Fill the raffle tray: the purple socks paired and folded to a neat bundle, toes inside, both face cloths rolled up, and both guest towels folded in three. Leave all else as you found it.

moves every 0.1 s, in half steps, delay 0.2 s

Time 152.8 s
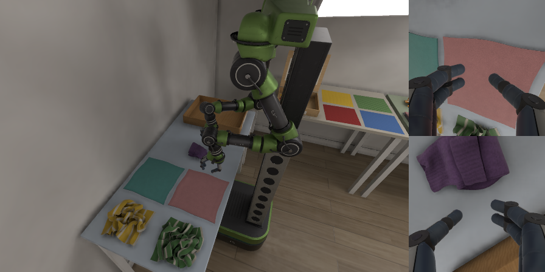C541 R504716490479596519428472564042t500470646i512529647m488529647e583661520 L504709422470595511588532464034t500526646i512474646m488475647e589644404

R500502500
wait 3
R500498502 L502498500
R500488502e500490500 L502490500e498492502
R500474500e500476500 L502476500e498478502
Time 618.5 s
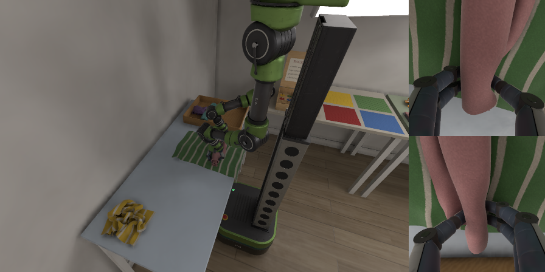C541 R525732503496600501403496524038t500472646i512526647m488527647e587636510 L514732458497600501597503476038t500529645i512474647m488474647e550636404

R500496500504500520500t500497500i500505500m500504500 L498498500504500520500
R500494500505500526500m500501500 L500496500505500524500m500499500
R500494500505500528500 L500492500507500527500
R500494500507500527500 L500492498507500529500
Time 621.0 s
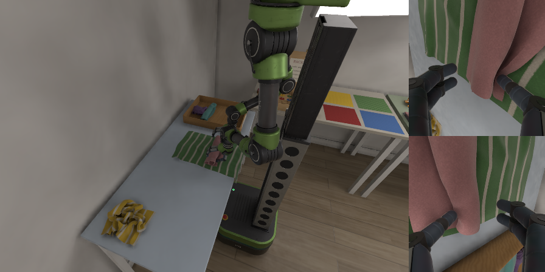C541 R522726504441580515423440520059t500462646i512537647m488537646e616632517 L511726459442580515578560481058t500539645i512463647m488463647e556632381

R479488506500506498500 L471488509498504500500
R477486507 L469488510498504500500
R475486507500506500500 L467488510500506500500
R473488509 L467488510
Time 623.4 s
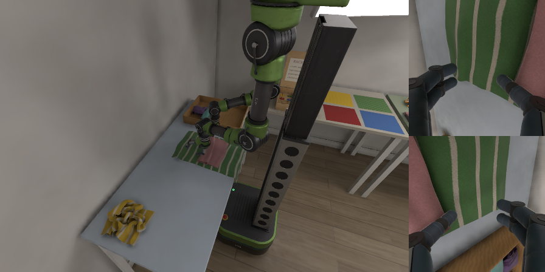C541 R497724514445581522425441530059t500462646i512537647m488537646e594636510 L480724471445581522575559470058t500539645i512463647m488463647e550636404

R507476495500502498500t500505500i500495500m500495500 L506476497500500496500t500495500i500505500m500505500
R515466492498502496500t500505500i500495500 L513468494499500494500t500495500i500505500m500505500
R525466487497500494500t500504500i500495500m500495500 L527468489497500492500t500499500i500501500m500501500
R540476483497500492500t500504499i500497499 L550476480497500492500t500495499i500504499m500504499
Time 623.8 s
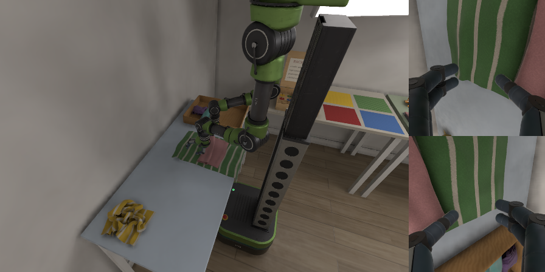C541 R498721514446582522424442531051t500466646i512534647m488534646e596636510 L481721471447582521576558470051t500535646i512466647m488467647e550636403

R554488478497500492500t500502500i500498500 L571488472497500492500t500498500i500503500m500502500
R566500474497500492500t500506499i500496499m500496499 L590498463497500492500t500494499i500505499m500505499
R567504472497500492500t500500501i500500501m500499500 L596504461497500492500t500500501i500500501m500500501
R560510477497500492500t500499500i500501500 L583510466497500490500t500501500i500499500
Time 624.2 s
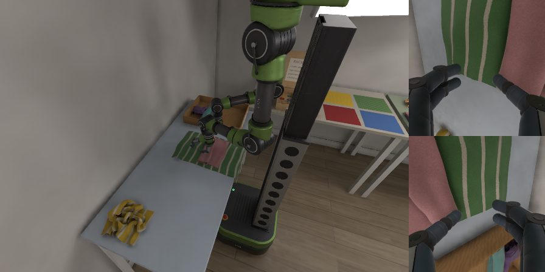C541 R506718511450584520422446532043t500470645i512530646m488530646e602635511 L491718467450585520579553469044t500531645i512470646m488470646e555635396

R544516483497500492500 L560516475497500490500i500499500
R529528489497500492500 L537528486497500492500
R519538494497500492500 L521536492497500492500
R510540497 L510540497
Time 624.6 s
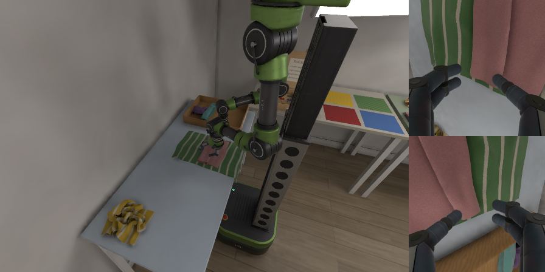C541 R514721507454587519420450532044t500469645i512531646m488530646e606634512 L503721462455587518581549468045t500532645i512469646m488469647e558634390

R504536498 L502536500
R500528498 L500528500
R500520500 L500520500
R500512500 L500512500
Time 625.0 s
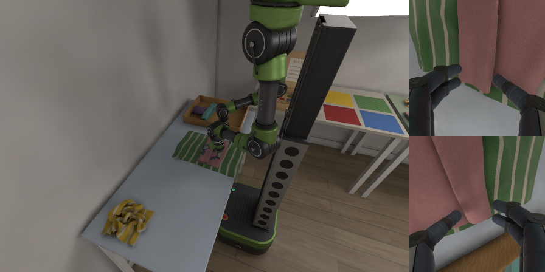C541 R515727507456588518418452533045t500469645i512531646m488530646e604635512 L504727462457588517582547467045t500532645i512470646m488469647e557635392

hold
hold
hold
R496498502 L496498502
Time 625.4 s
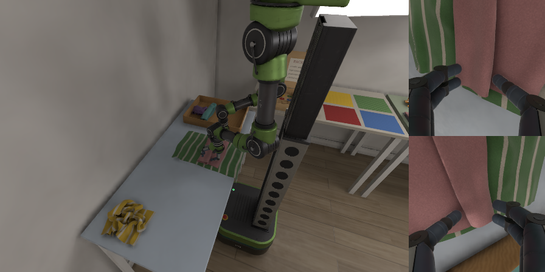C541 R515729507456588518418452533045t500469645i512531646m488530646e603635512 L504729462457588517582547467045t500532645i512470646m488469647e556635392

R491496505498498498500 L489498505
R487494508 L483496506
R485492508 L481494506
R483490508 L479490508
R481490508 L477488509
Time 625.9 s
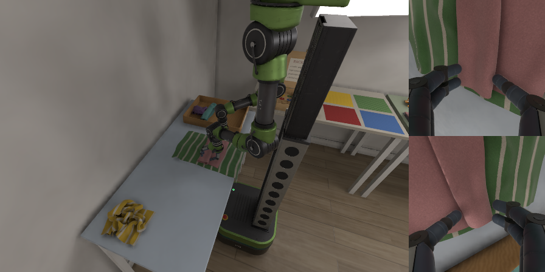C541 R514728508457588517418453533045t500469645i512531646m488530646e601635511 L502729463457588518582547467045t500532645i512470646m488469647e556635394

R479490508 L475488511
R479490508 L473490511
R477492509 L471492511
R475494509 L469494512
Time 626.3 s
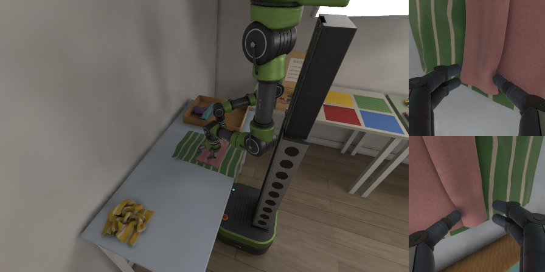C541 R510727509457589517418454533045t500469645i512531646m488530646e599636511 L498727464457588518582547467045t500532645i512469646m488469647e554636397

R475498509 L467498512
R473500511 L467502512
R473502511 L467502514
R473504511 L467502514
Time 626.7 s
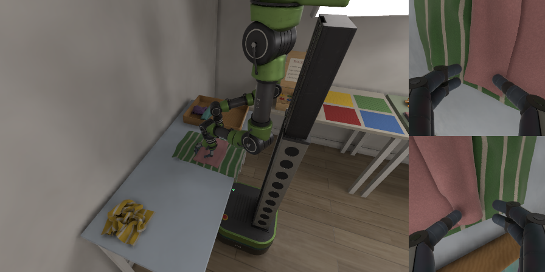C541 R506726511457589517418453533045t500469645i512531646m488530646e595636510 L492726466457588518582547467045t500532645i512469646m488469647e552636401

R473504511 L465504514
R473504511 L467504514
R481502508 L477502509
L488500503
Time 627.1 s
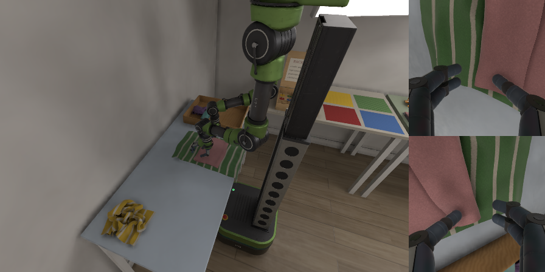C541 R501727513457589517418454533045t500469645i512531646m488530646e589636510 L486727469457588517582547467045t500532645i512469646m488469647e548636406

hold
hold
hold
hold
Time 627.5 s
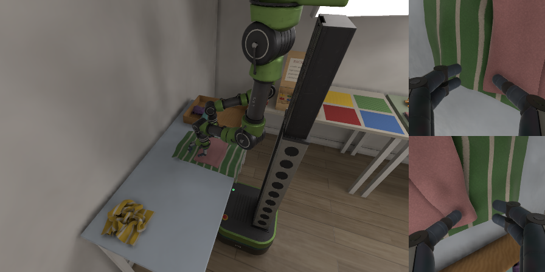C541 R499727514457589517418454533045t500469645i512531646m488530646e588636510 L483727470457588517582547467045t500532645i512469646m488469647e547636407

R502494498 L504492500
R504488496502502502500 L512484497498500502500
R507484495502502500500 L527482491498500500500
R513486494500500498500 L540486483498500498500
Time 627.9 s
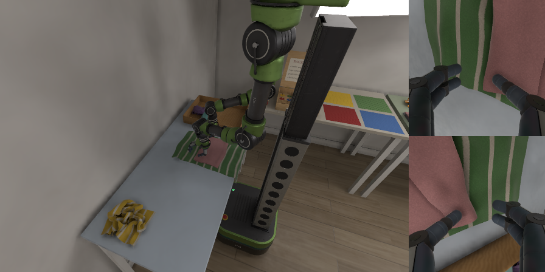C541 R499727514457588517418453533045t500469645i512531646m488530646e589636510 L484727470457588517582547467045t500532645i512469646m488469647e547636406

R515496494497500494500 L550496480497500494500
R515504494497500490500 L550508480497500490500
R509514495497500488500 L542520483497500488500
R506520497495500489500 L527526489497500488500
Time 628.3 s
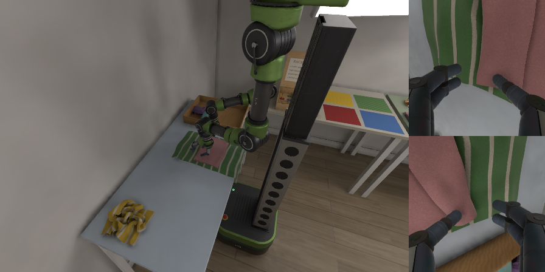C541 R501725513458589517417455533045t500469645i512531646m488530646e589636510 L490725467458589516583545467045t500532645i512469646m488469647e551636402

R504520498495500491500 L515524494497500490500
R502516500497500492500 L506518497497500492500
R500510500497500492500 L496508502497500492500
R500506500497500492500 L488504503497500490500
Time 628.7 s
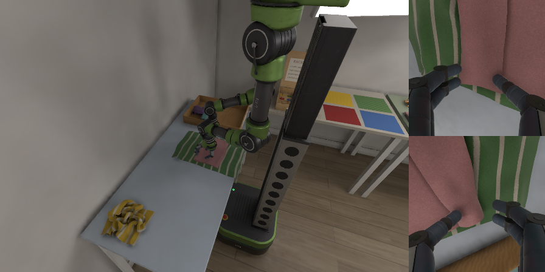C541 R502729512464592514414461534045t500469645i512531646m488530646e586636510 L495729466464592514586539466045t500532645i512469646m488469647e550636403

R498502500497500490500 L485502506497500490500
R498502502497500488500 L481502506495500491500
R496502502495500489500 L481502508495500491500
R496502500495500489500 L481500508495500489500
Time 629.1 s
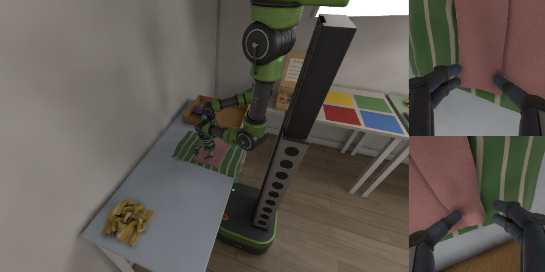C541 R501730512469594513413466535045t500469645i512531646m488530646e582636510 L493730466469594512587534465045t500532645i512469646m488469647e547636407

R498502500495500491500 L483502508495500489500
R498502500497500490500 L481502508497500488500t500499501
R498502500497500490500 L481502508497500490500
R498502500497500488500 L483502506495500491500
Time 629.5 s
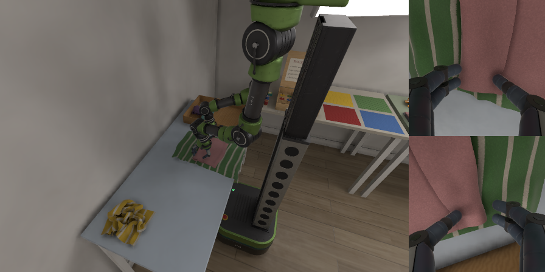C541 R501730513475596510411473536045t500469645i512531646m488530646e577636510 L490731468475596509589527464046t500532645i512469646m488469647e541636412

R498502502495500489500 L481502506495500491500
R498502502495500489500t500499500 L481502506495500489500
R496502502495500489500 L481502506497500488500
R498500500497500490500t500499501 L483502508497500490500
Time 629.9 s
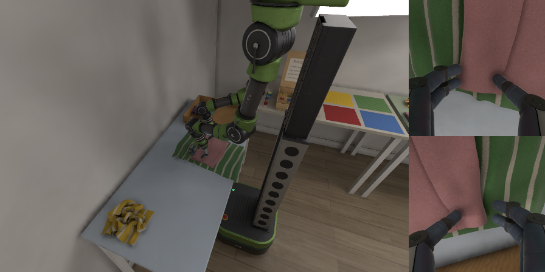C541 R500731513481598508409480536044t500469645i512531646m488530646e572635511 L486731469481598507591520464045t500532646i512469646m488469647e536635418

R500500500 L489500505
R500500498500500496500 Lt500499499
hold
L502500500500500500500
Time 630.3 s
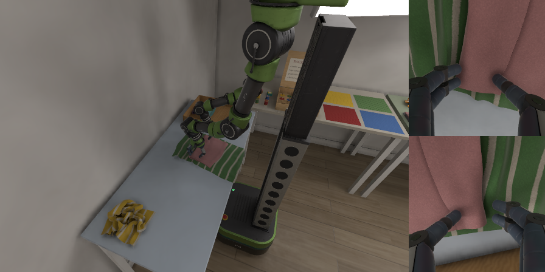C541 R500731513486599506408485537046t500468646i512531646m488530646e568635511 L484732470486599505592515463045t500532646i512469646m488469647e531634421

R502498500
hold
hold
R502500500t500500499 L509498495503500508500t500497500i500502500m500503499
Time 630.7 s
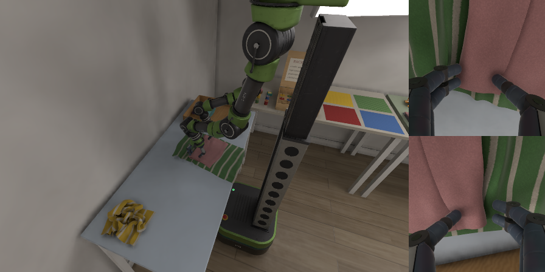C541 R500731513487599506408486537045t500468646i512531646m488530646e568635511 L484732470487599505592514463044t500531645i512469646m488469647e531634422

L517496490506500515500t500491498i500507499m500508498
R502500500498500502500 L523496487508500517500t500485496i500512498m500513497
L523494489506500513500t500485496i500512497m500513497
L521496492503500510500t500492499i500508499m500508499
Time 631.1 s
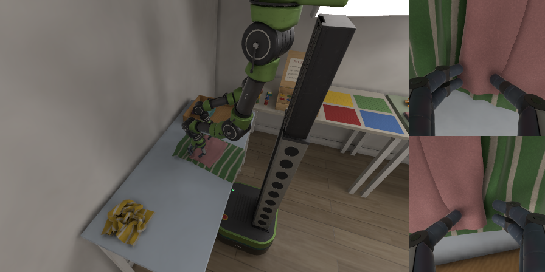C541 R500732513487599505408486537045t500468645i512531646m488530646e568635511 L485731469481598508591521464030t500523643i512476646m488476645e536635417

R502500500500500500500 L519498492503500506500t500498501i500503500m500503500
L517498494503500506500t500502502i500500501m500500501
L519498492503500506500t500513503i500490502m500489502
R502498500 L519498492503500506500
